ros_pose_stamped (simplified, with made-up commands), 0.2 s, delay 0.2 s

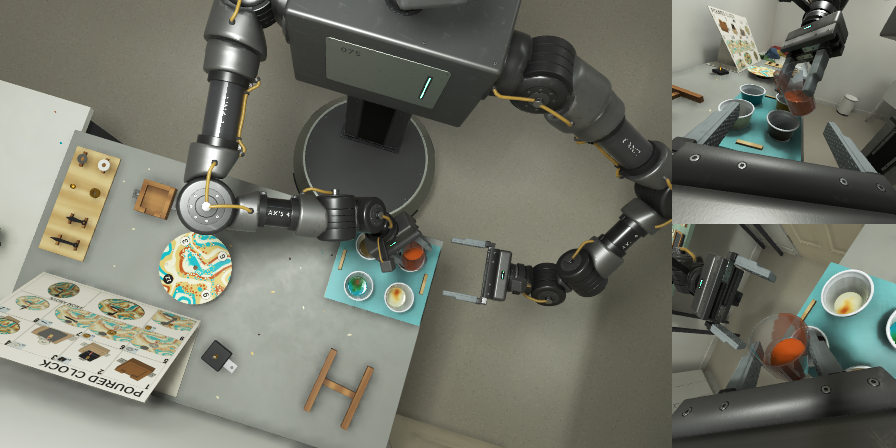R 389 177 170, 12 67 -73, 70 -58 -42, 56. L 391 269 157, 10 -99 -14, -99 -10 0, 110. Base. Camera 529 22 1344, -13 -3 -99, -29 96 1
right_pose: {position: {x: 0.3887, y: 0.1775, z: 0.1697}, orientation: {x: -0.867, y: -0.333, z: -0.193, w: 0.315}}
right_gripper: {position: 0.0558}
left_pose: {position: {x: 0.3914, y: 0.2690, z: 0.1572}, orientation: {x: 0.558, y: -0.506, z: 0.489, w: 0.439}}
left_gripper: {position: 0.1100}
base: {forward: 0.0000, left: 0.0000, turn_left: 0.000}

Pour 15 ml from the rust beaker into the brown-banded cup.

right_pose: {position: {x: 0.3519, y: 0.1772, z: 0.1570}, orientation: {x: -0.891, y: -0.283, z: -0.053, w: 0.350}}
right_gripper: {position: 0.0509}
left_pose: {position: {x: 0.3915, y: 0.2689, z: 0.1572}, orientation: {x: 0.558, y: -0.506, z: 0.489, w: 0.439}}
